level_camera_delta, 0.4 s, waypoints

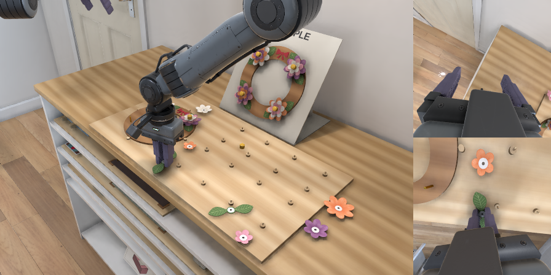R -107 585 747, 0 100 0, 89 0 -46, 15. L -410 390 1436, 22 89 39, 87 0 -49, 94. Base. Camera 612, 0 57 82, 100 0 0

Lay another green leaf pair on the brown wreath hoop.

R482459529500492500497 L500500500 B500500500
